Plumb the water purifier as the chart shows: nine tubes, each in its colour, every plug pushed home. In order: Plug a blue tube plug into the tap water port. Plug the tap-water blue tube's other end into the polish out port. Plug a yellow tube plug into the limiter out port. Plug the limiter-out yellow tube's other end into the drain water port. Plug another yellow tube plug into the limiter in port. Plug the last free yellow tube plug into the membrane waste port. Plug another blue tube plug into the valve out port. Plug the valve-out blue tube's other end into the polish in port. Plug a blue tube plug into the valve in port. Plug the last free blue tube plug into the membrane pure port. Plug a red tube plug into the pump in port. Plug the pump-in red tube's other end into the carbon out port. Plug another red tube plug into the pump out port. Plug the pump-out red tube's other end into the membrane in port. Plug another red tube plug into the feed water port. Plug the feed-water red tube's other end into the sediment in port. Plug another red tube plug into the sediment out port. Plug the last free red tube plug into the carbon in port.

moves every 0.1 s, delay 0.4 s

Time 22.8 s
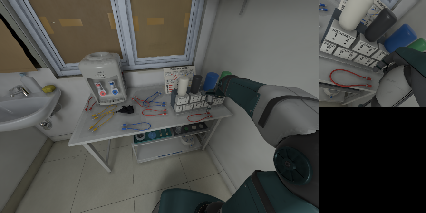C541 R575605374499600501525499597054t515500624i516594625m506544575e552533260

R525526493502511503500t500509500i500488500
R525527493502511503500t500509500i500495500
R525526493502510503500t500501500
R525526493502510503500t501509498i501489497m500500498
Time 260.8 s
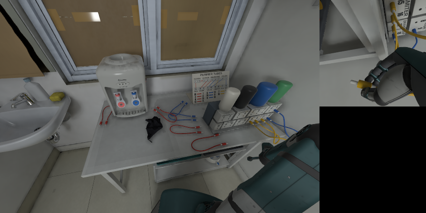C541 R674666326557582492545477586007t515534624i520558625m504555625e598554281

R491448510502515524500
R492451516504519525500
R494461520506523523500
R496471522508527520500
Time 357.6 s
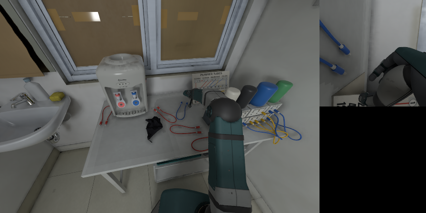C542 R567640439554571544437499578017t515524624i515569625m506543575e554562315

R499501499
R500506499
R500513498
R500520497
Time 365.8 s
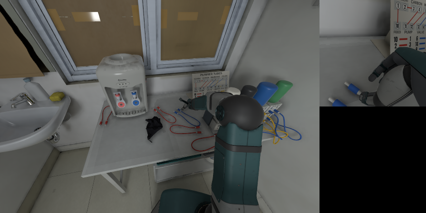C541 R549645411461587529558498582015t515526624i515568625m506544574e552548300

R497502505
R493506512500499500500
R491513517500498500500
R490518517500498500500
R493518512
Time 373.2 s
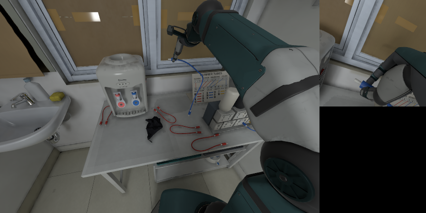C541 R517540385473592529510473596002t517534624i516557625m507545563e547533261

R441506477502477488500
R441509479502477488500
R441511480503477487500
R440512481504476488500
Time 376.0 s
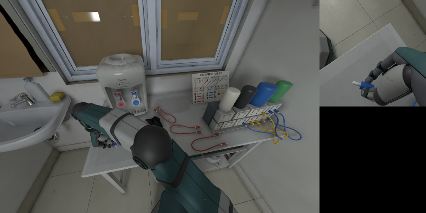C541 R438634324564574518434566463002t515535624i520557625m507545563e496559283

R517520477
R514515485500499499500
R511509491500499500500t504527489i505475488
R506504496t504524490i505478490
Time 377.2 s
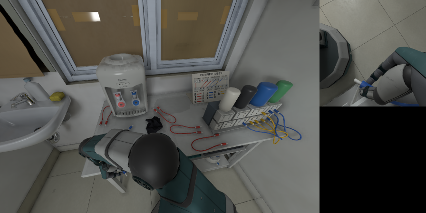C541 R452656299570568520444570457002t518534625i516558626m507545562e498553273

hold
hold
hold
hold
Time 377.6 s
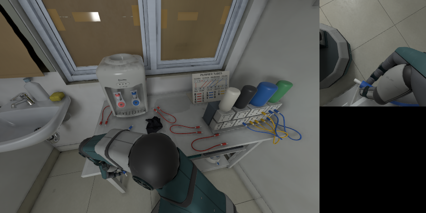C541 R452656299570568520444570457002t518534625i516558625m507545562e498553274

hold
hold
hold
hold
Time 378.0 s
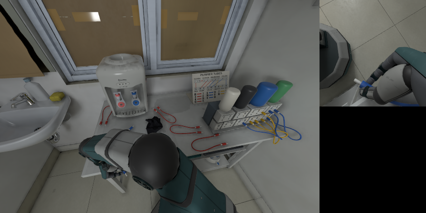C541 R452656299570568520444570457002t518534625i516558625m507545562e498553274

hold
hold
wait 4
Rt500514495m500500501
hold
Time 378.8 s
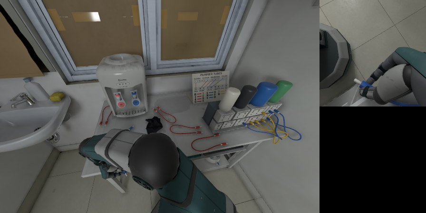C541 R452656299570568520444570457002t518534625i516558625m507545562e498553274

hold
hold
hold
hold
hold
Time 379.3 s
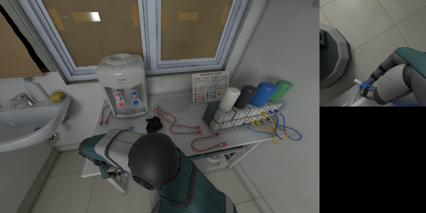C541 R452656299570568520444570457002t517534624i516558625m507545563e498553274

hold
hold
hold
hold
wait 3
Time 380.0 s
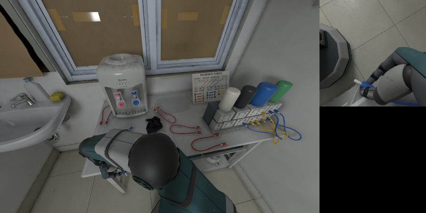C541 R452656299570568520444570457002t516534624i516558625m507545563e498553274

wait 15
Rt503514495
hold
hold
hold
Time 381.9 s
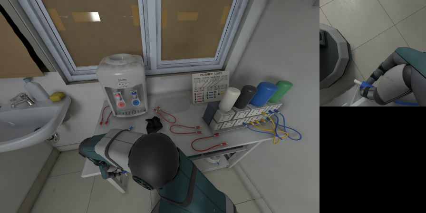C541 R452656299570568520444570457002t516534624i516558625m507545563e498553274

hold
hold
R501500498
R501500496500499500500t501510497i502489496
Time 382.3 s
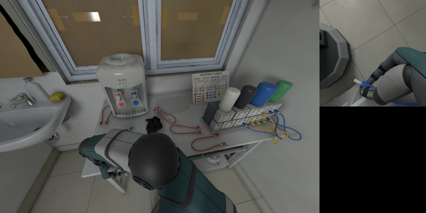C541 R452656299570568520444570457002t517534624i516558625m507545563e498553274

Rt500503499i500496499
Rt500499500i500501500
Rt500497500i499503500
Rt500496500i499505500
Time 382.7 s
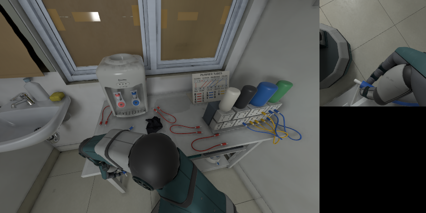C541 R452656299570568520444570457002t517534624i516558625m507545563e498553273

Rt499493500i499509500m500498503
Rt499494500m500499504
Rt499496500m499499507
Ri500502500m499500504
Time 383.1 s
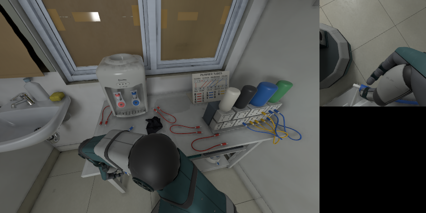C541 R452656298570568521444570456005t517533624i516559625m507545563e498553273

Rt499499500
R500499499m500500502
R498492495500499500500
R495484490500497500500m500500502
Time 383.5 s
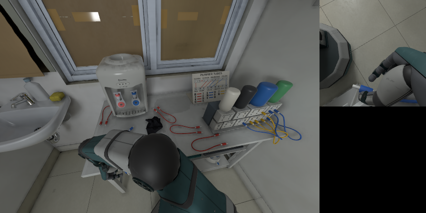C541 R452656299570568520444570456015t516526624i515568625m506544569e498553273

R491475485500495500500m500500502
R490471482500494500500m500500502
R491473483500495500500m500500502
R493479487500497500500m500500502
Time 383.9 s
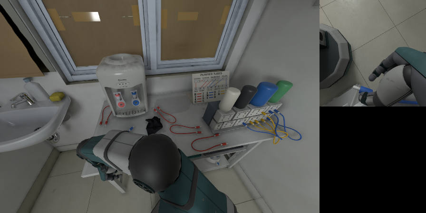C542 R451654297570569521444570456016t515525624i515569626m506543571e499552272

R496489494
hold
hold
hold
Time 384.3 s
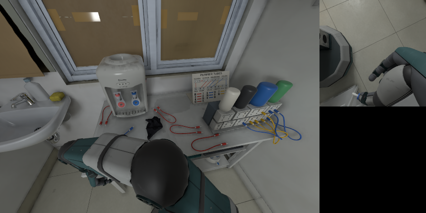C541 R447642290567569527448570452016t515525624i515569626m506543573e501549267

hold
Rt500499500i500501500m500500501
Rt500491502i501511502m499501512
Rt499478502i501521502m498510532
Rt500470500i505530499m498538547
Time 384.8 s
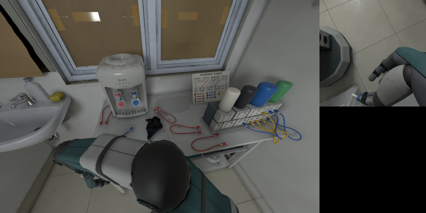C541 R446641289567569527448570452016t515525624i515569626m506543574e501549266

R500499500500499500500t500472497i503525497m498560537
Ri504515497m500552517
Rm501526501
Rm500509499
Ri501501500
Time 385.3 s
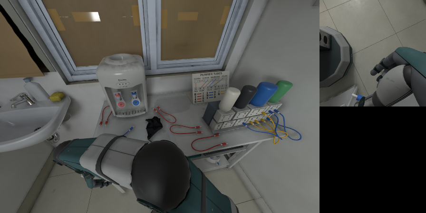C541 R446641289568569527448570452053t515505627i517591627m504554608e501549266

hold
Rm500501500
R500500501t500516501i500489501m500488500
R500501503i500488501
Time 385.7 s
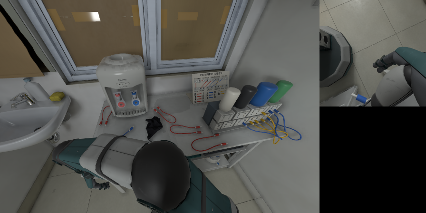C541 R446641289567569527448570451096t515488623i521606624m504605625e501549266

R499501506500501501500t500514501i500488500m500489500
R499501508t500512500i500489500m500488500
R499501509500501501500t500513500i500489500m500488500
R498501510500501502500t500512500i500488500m500488500
R498501510t500510500i500489500m500488500
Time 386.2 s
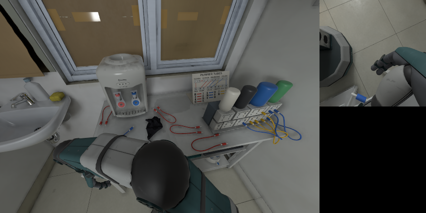C541 R446641290567569527448570451078t515502624i521594626m504595625e501549267

R498501509500500502500t500509500i500488500m500488500
R498501509t500501500i500498500m500499500
R499501509500501501500t501512497i500491498m500496498
R499502510500501501500t500502499i500497499m500498499
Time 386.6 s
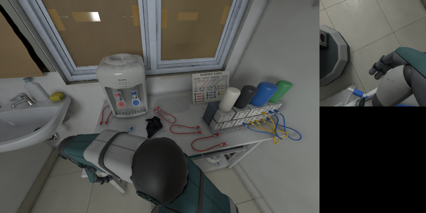C541 R446641294566570526446569452053t515515625i521582626m504583626e501550268

R498501510501501502500t501512497i500490498m500493499
R498501509t500498501i500500501m500497501
R498501509500500502500t500504500i500498500m500499500
R498501509500500502500t501514497i500491498m500496499
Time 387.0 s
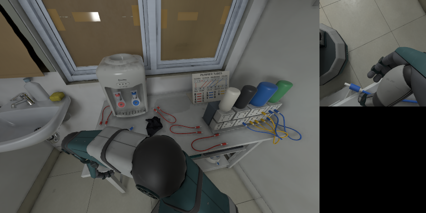C541 R445642299565571526444568453031t515526623i521570625m504573625e501550270

R499501509t500496501i500502501m500500501
R499501508500501501500m500501501
R499501507
R499500504500500501500i500503500
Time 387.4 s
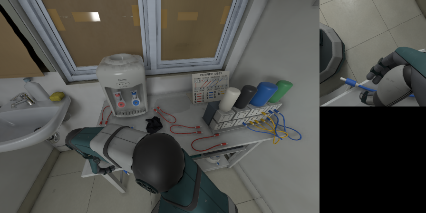C541 R444643303563573526442567453024t516529623i521566625m504569625e500551272

R500500502
hold
R500500500
hold
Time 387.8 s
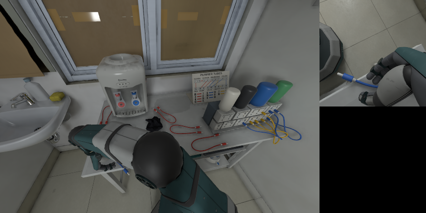C541 R443643306563573526441567454028t515526624i521568626m504569625e500552274

R503503495
R508509488499498499500
R513516482499497498500
R516522480499497497500
R516523487499499497500
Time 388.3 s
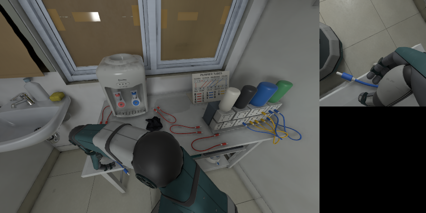C541 R443643306562574526441566454030t515524624i521569625m504570625e500552274

R513520500499501498500
R509516508500502499500
R506511509500503500500
R503507505
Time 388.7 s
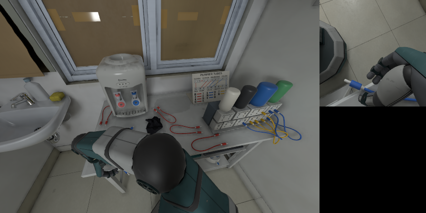C541 R448650300564572527444567451030t515524624i521569625m504570625e501551271

R501503502
hold
hold
R501502501
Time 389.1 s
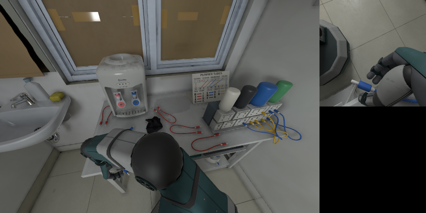C541 R452657301566571525444568452030t515524624i521569625m504570625e500552273

R502504501t500506500i500495500m500495500
R501503501
R500501500i500495500m500495500
Rt500504500i500495500m500495500
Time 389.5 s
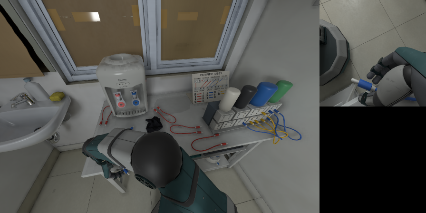C541 R453657301566571525444568452030t515524624i521569625m504570625e500552274

Rt500504500i500495500m500495500
Ri500495500m500495500
Rt500504500i500495500m500494500
Rt499500500i500499500m500494500
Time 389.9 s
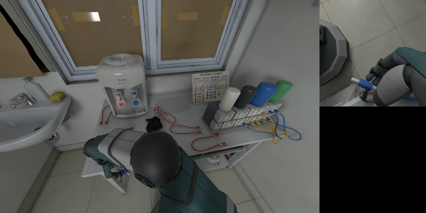C541 R453659302566571525444568452019t516530624i521564625m504564625e499553274

Rm500494500
Rt500503499i500497499m500499499
Rt501508498i500494499m500499499
Rt501511497i500493498m500498498
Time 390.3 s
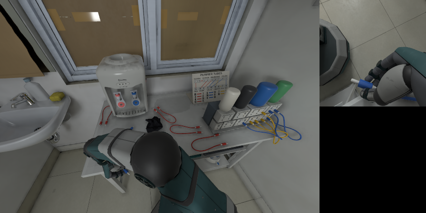C541 R453659302566571525444568452011t515533625i521559626m504558626e499553274

hold
hold
Rt501509498
hold
